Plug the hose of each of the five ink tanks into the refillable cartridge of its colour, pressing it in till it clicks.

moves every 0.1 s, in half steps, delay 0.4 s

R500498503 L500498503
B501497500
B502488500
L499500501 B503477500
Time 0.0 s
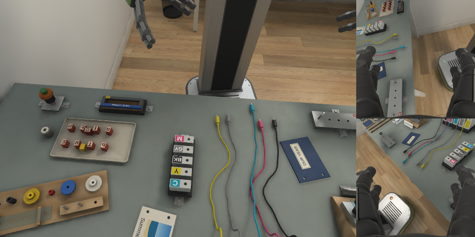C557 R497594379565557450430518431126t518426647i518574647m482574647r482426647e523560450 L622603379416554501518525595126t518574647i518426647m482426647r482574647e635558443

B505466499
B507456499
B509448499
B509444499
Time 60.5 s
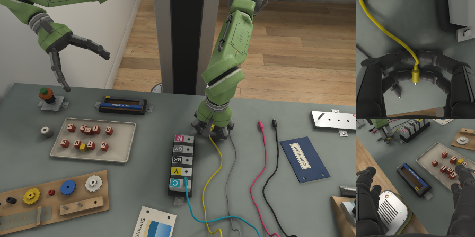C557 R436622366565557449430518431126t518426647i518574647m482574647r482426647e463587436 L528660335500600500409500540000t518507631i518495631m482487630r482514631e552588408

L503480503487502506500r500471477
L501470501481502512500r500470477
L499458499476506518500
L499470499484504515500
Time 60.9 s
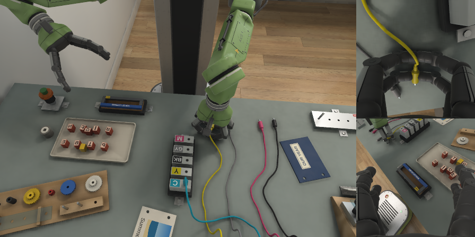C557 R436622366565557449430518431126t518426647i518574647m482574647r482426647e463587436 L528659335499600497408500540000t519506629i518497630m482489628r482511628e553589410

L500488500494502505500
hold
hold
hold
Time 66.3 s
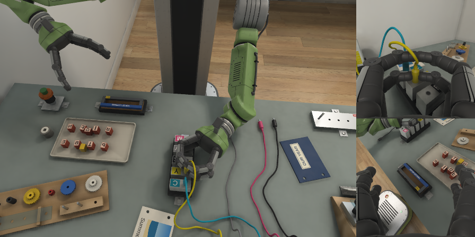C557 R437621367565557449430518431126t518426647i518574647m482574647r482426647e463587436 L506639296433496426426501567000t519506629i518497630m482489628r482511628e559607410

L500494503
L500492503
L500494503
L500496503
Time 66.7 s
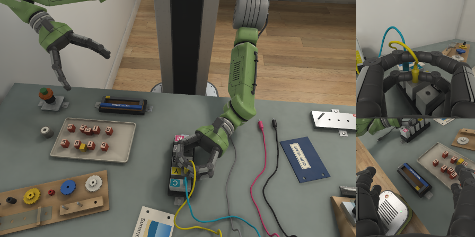C557 R436622366565557449430518431126t518426647i518574647m482574647r482426647e463587436 L506639296433498426426500567000t519506629i518497630m482489628r482511628e559608412

L500498503
hold
hold
L500502503t500483486i500526476m500527480r500474480
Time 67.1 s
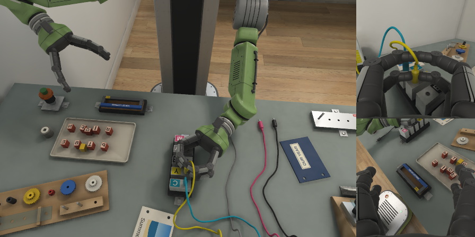C557 R436622366565557449430518431126t518426647i518574647m482574647r482426647e463587436 L506639296433499426426500567000t519506629i518497630m482489629r482511629e559608412

L500504503t500497496i500508491m500511493r500489493
L500502503t500516501i500483500m500490501r500511501
L499500501t500523501i500474501m500481502r500519502
Lt500521502i500470502m500479502r500521502
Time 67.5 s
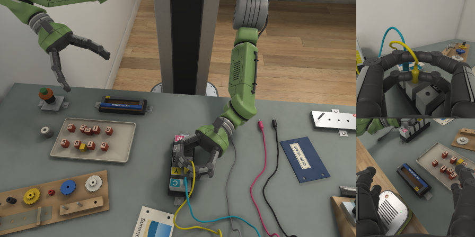C557 R436622366565557449430518431126t518426647i518574647m482574647r482426647e463587436 L506639296433498426426500567000t519506629i518497630m482489628r482511628e559608412

L501498501i500481501m500485501r500514501
L504496504i500493500m500495500r500505500
L507496507i500501500
L509494510m500502500r500499500
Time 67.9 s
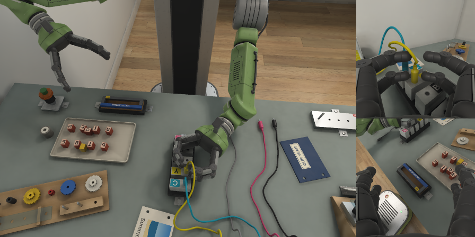C557 R436622366565557449430518431126t518426647i518574647m482574647r482426647e463587436 L505639296433498426426500567033t519526630i518476630m482475630r482525630e559608412

L515490514497500500500
L526486523496500501500
L540484534
L563482543501504499500
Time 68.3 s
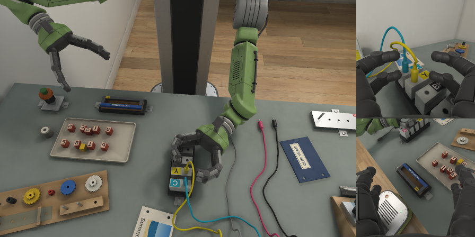C557 R436622366565557449430518431126t518426647i518574647m482574647r482426647e463587436 L506638297433498426426500567044t519530631i518470630m482470630r482530630e560609414

L580482552507508496500
L593486557518510490500
L597490555526508485500
L593494548534504481500
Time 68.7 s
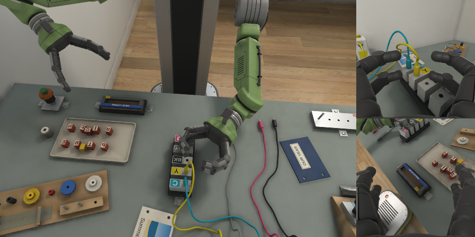C557 R436622366565557449430518431126t518426647i518574647m482574647r482426647e463587436 L515635304432498427427500568043t519530631i518471630m482471630r482530630e563611422

L587498543540500478500
L577500539541496477500
L567502534540492475500
L561504529540488475500
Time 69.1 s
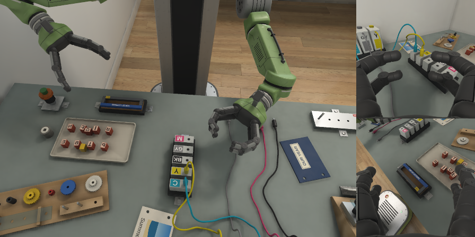C557 R436622366565557449430518431126t518426647i518574647m482574647r482426647e463587436 L535634316429518432430495571043t519530631i518471630m482471630r482530630e567609433

L558506526540486475500
L554506524538482477500
L550506523538480477500
L547508523538480477500
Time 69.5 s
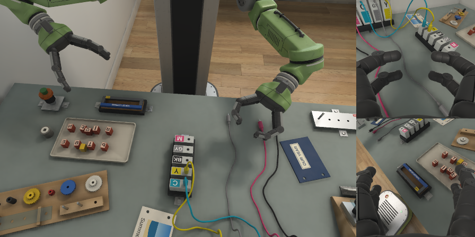C557 R436622366565557449430518431126t518426647i518574647m482574647r482426647e462587436 L550635323439549438424487564043t519530631i518471630m482471630r482530630e567604436

L544510520535478477500
L541512519535476477500
L540512518535476477500
L537514515534476478500
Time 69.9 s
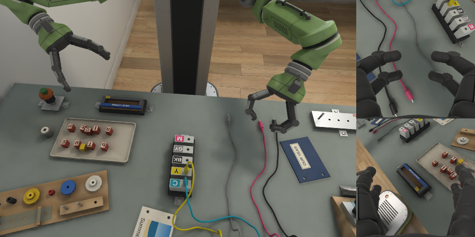C557 R436622366565557449430518431126t518426647i518574647m482574647r482426647e462587436 L562638328457574448414485549043t519530631i518471630m482471630r482530630e568600434

L535518515534476478500
L532524515537478478500
L529526512535480479500
L524528509534484484500
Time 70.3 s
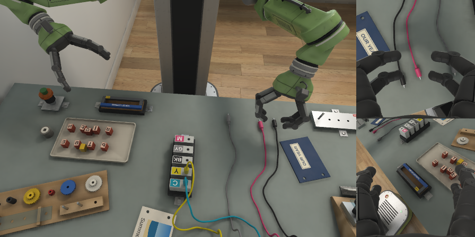C557 R436622366565557449430518431126t518426647i518574647m482574647r482426647e463587436 L572641332479591464405490529043t519530631i518471630m482471630r482530630e568596429

L517526507529490488500
L508520503522496494500
L503516503514498498500
L501508501507498499500
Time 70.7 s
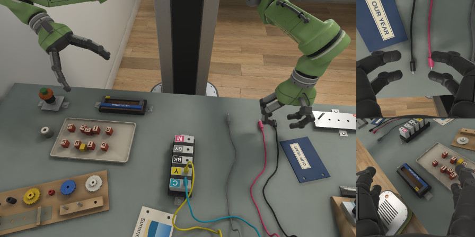C557 R436622366565557449430518431126t518426647i518574647m482574647r482426647e463587436 L578648335497599487401498512043t519530631i518471630m482471630r482530630e569592419

L501502501503500500500
L500498503
hold
hold
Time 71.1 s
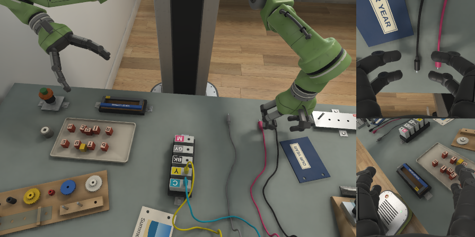C557 R436622366565557449430518431126t518426647i518574647m482574647r482426647e463587436 L580651336500600500400500510043t519530631i518471630m482471630r482530630e569590413

hold
L499500501
hold
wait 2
L501508501t500494500i500505500m500505500r500495500
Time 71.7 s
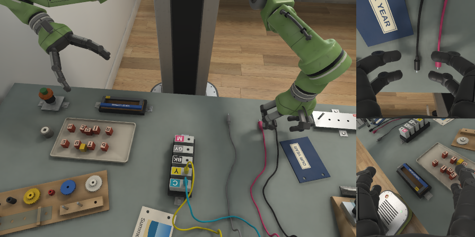C557 R436622366565557449430518431126t518426647i518574647m482574647r482426647e463587436 L580651336500600500401500510043t519530631i518471630m482471630r482530630e569590413

L504520502
L504526502499500499500m500505500
L504526502i500505500m500505500r500495500
L501520501t500498500i500505500m500505500r500495500
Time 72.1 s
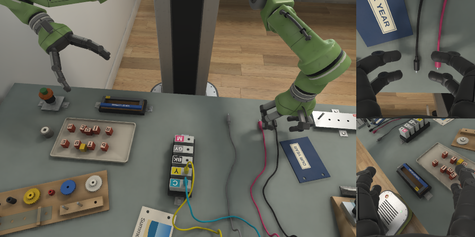C557 R436622366565557449430518431126t518426647i518574647m482574647r482426647e463587436 L579652336500600500401500510041t519529631i518472630m482471630r482529630e569590412

L501514501m500505500
L501506501t500497500i500505500m500505500r500495500
L501502501t500497500i500505500m500505500r500495500
L500502503t500496500m500505500
